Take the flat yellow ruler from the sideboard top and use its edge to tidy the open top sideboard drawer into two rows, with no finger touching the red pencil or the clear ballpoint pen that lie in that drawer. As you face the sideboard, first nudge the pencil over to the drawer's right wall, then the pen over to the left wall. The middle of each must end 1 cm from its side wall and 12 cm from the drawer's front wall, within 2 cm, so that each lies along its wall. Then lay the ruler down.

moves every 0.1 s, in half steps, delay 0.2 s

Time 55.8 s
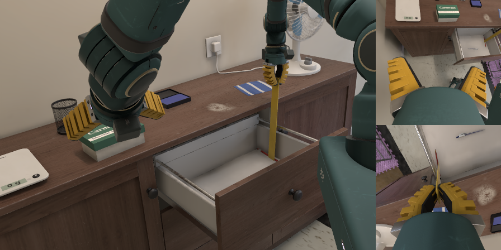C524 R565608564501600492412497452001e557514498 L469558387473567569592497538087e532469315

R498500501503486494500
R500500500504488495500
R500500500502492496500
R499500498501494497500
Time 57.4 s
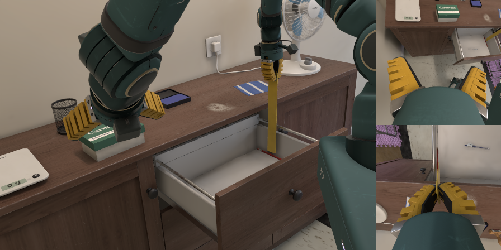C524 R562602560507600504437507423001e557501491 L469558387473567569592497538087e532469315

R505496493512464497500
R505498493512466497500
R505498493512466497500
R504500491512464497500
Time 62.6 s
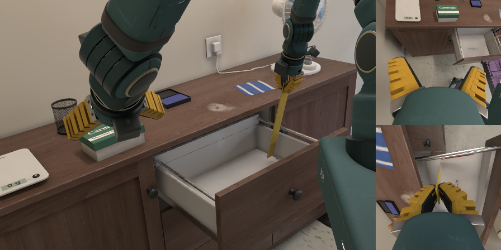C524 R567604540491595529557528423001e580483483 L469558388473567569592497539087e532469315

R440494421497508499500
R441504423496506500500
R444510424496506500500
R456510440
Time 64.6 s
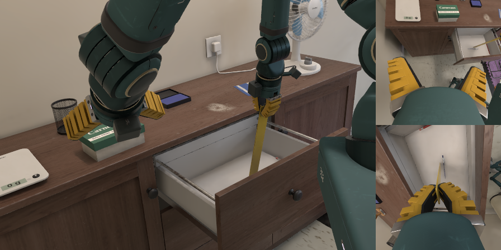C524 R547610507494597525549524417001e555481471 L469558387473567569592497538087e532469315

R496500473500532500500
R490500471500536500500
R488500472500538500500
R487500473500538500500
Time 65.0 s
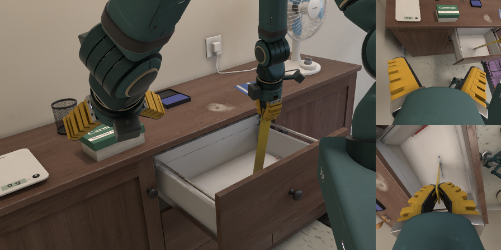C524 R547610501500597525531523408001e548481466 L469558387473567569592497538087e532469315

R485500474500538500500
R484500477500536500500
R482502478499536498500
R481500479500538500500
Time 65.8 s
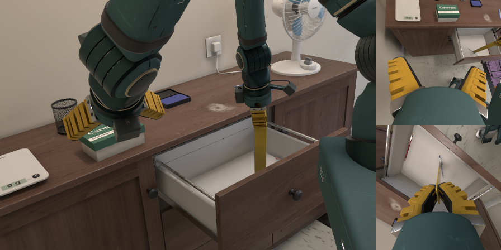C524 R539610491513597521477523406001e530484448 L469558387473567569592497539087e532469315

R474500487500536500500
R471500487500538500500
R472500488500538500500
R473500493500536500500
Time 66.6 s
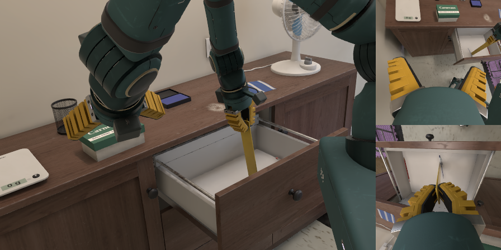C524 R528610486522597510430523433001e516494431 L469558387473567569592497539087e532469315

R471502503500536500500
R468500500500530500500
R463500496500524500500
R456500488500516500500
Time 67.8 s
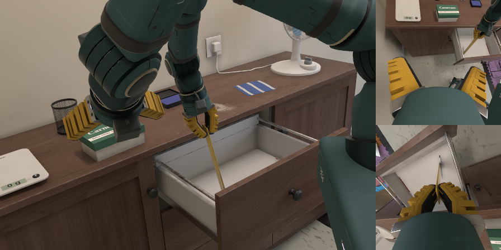C524 R502609480521598500409520463001e508504420 L469558387473567569592497538087e532469315

R498494497493494516500
R500496500494488513500
R500498500494486510500
R502498499496484509500
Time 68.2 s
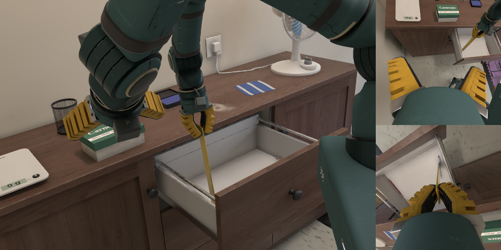C524 R500608479510599496409508460001e512498426 L469558387473567569592497538087e532469315

R502498499497484506500
R500498500496486505500
R499500498496486505500
R500500500497488506500
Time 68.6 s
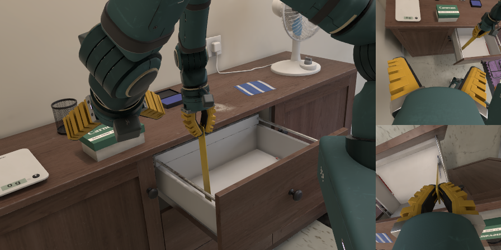C524 R500608478505600494414501449001e515494430 L469558387473567569592497538087e532469315

R501500502498490504500
R500500500498490504500
R500498500499492503500
R503498501500496500500
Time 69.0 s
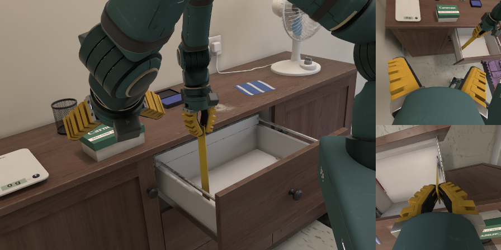C524 R500608478502600492419497442001e517493434 L469558387473567569592497538087e532469315

R504498502
R506496506502500496500
R512488509504500495500
R516478512
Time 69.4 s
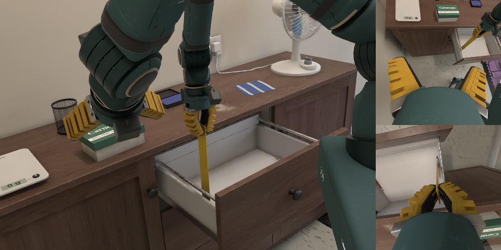C524 R501608479502600492420497440001e517492433 L469558387473567569592497538087e532469315

R519472512501500497500
R516476512
R510484508e506494494
R505492504
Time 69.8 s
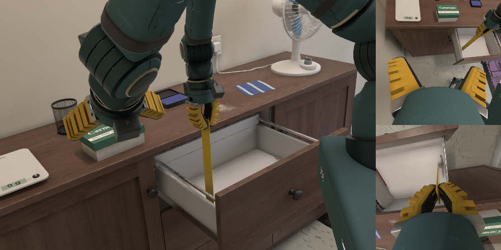C524 R504603481505600494420500439001e520489433 L469558388473567569592497538087e532469315

R503496501
hold
hold
hold
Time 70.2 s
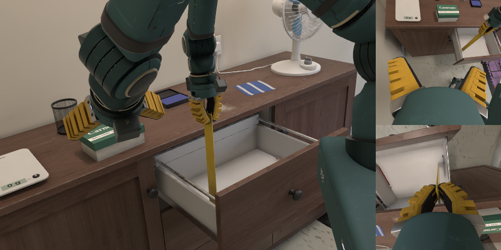C524 R505601482505600494420500440001e520489432 L469558388473567569592497538087e532469315

R501488497504496500500
R506474494511492498500
R513452490519488496500
R519438489522484494500
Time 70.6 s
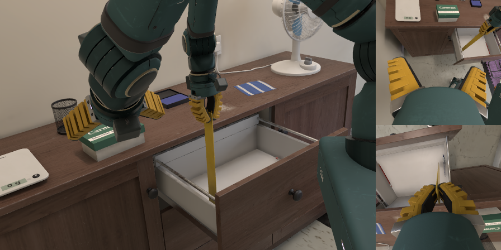C524 R506598482505600497422502437001e521487429 L469558388473567569592497538087e532469315

R523428491526480494500
R526428497530478492500e531474410
R527432503530478492500e527484412
R528436509530478492500e526488422
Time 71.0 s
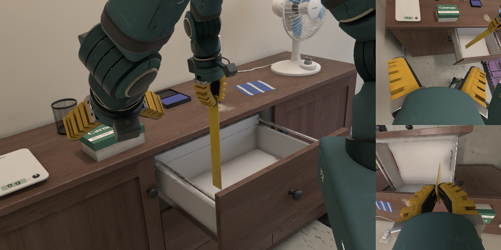C524 R511584480508598517432518429001e529479413 L469558388473567569592497538087e532469315

R531442517530478492500
R534450522530480492500
R535456528530480492500
R535460533530478492500
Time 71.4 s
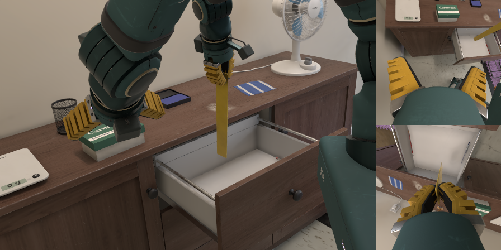C524 R517571483508592539445537425001e535476400 L469558387473567569592497538087e532469315

R537466539531478494500
R538472545533478493500
R539478551531478494500
R538486554530480492500
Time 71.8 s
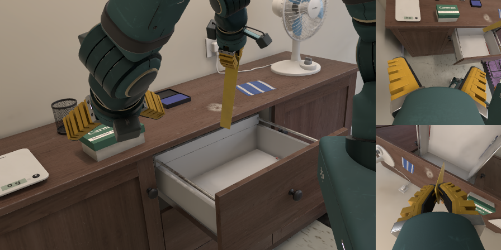C524 R525564492504580560460556428001e538475396 L469558387473567569592497538087e532469315

R540494557531480494500
R539500563531478494500
R538508566528478493500
R539518570530480492500
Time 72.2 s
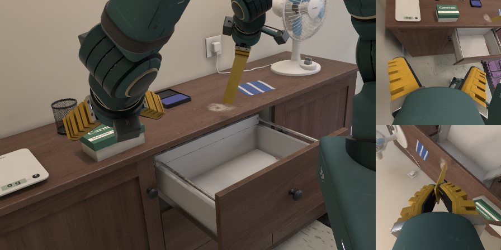C524 R534562504497565576474573437001e538473405 L469558387473567569592497538087e532469315

R535526572531480494500
R534534575529478495500
R532542574527478496500
R528548572526480494500e444584618
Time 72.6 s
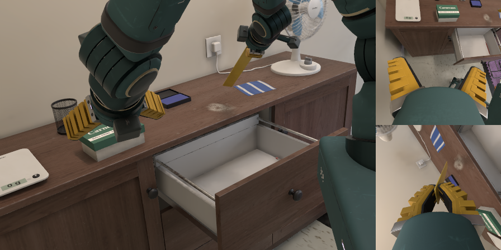C524 R541567520487547587487586451001e532477428 L469558387473567569592497539087e532469315

R521558569526482494500e437610613
R517570569525482495500e445630613
R514582568523482496500
R511592566522482494500
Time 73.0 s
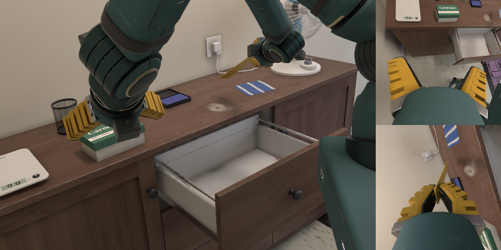C524 R546579535475530592497595468001e520498453 L468558387473567569592497539087e532469315

R504592555520486495500
R499598547517488497500
R494598538513490499500
R494594529511492498500
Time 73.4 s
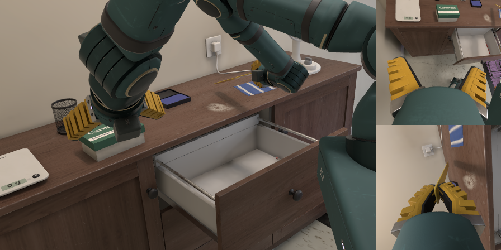C524 R547598547465517592503598483001e515528470 L469558387473567569592497539087e532469315

R494584517506496499500
R498574508
R499566503500500500500
R500560500
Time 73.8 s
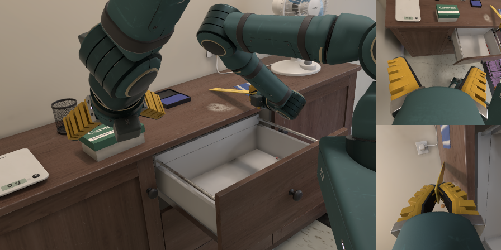C524 R545616552462512592504599488001e517548475 L469558387473567569592497538087e532469315

R500552500
R500542500
R500530500
R500516500
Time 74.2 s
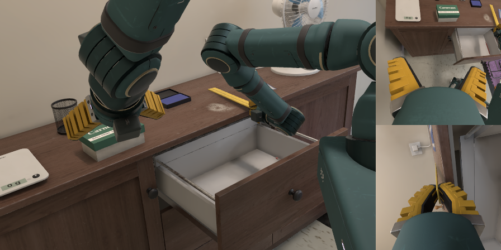C524 R545627552462512592504599489001e519557477 L469558387473567569592497538087e532469315

R500506500
hold
hold
R500500500500500500529
hold
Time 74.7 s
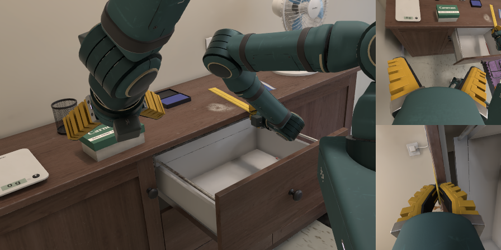C524 R545629552462512592504599489001e519559477 L469558387473567569592497538087e532469315

hold
hold
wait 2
R501500497
R505498488
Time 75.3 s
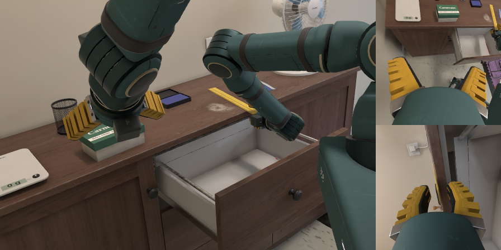C524 R545629552462512592504599489037e519559477 L469558387473567569592497538087e532469315

R509496476500500500506
R517488458
R522476446500500500520
R522452443
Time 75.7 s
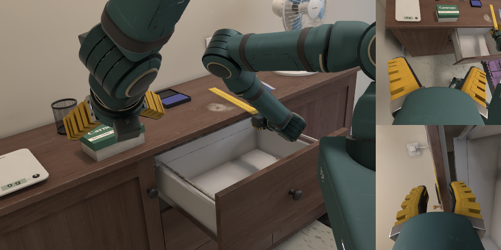C524 R547629548462512592504599488045e518558476 L469558388473567569592497538087e532469315

R523432447500500500519
R516418460
R511416475502500499507
R506432487
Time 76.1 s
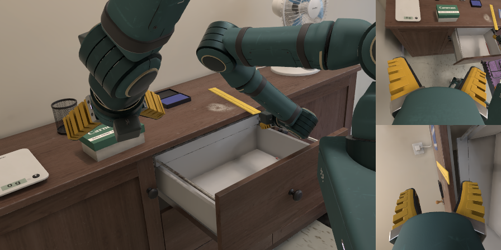C524 R552617536462513592505599488081e514548472 L469558387473567569592497538087e532469315

R503458494
R502480499
hold
hold
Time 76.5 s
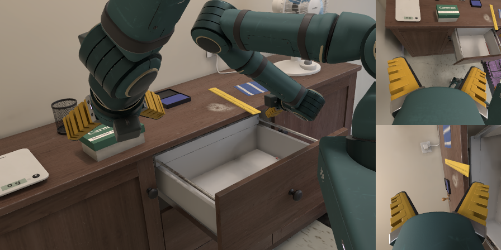C524 R553605533462513592505599488087e513540470 L469558387473567569592497538087e532469315

hold
hold
hold
hold
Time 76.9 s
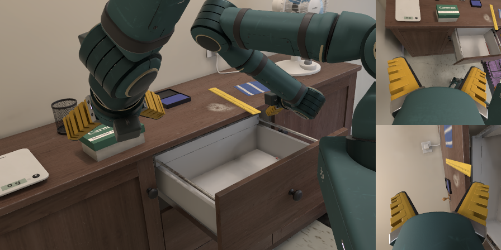C524 R553605534462512592505599489087e513540470 L469558387473567569592497538087e532469315

hold
hold
hold
hold
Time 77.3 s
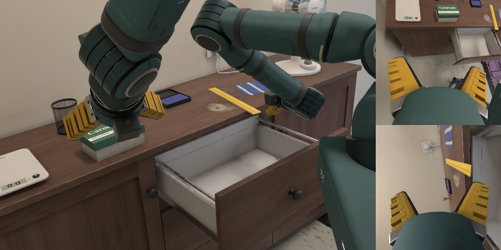C524 R553605534462512592505599489087e513540470 L469558387473567569592497538087e532469315

done
